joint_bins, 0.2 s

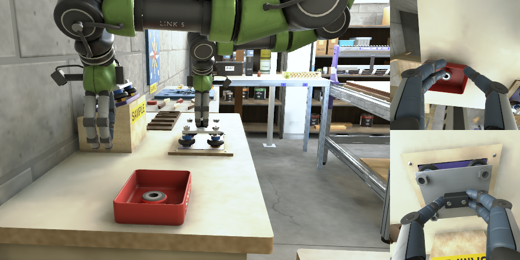R joints -28 16 71 -37 -93 -80, 525 -57 76, -1 3 -100, -31 95 3, 37, tips 0 -25 144, 12 29 146, -12 29 146. L joints 25 19 75 40 -94 90, 562 367 125, 0 0 -100, 38 -93 0, 32, tips 0 25 145, 12 -25 146, -12 -25 147. Torso joints 829. Base. Camera 176 871 291, 36 -90 -24, -93 -37 0

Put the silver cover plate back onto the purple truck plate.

128 128 126 128 129 129 45 128 128 128 128 128 128 128 128 128 128 128 128 128 128 128 66 128 128 128 128 128 128 128 128 128 128 128 128 128
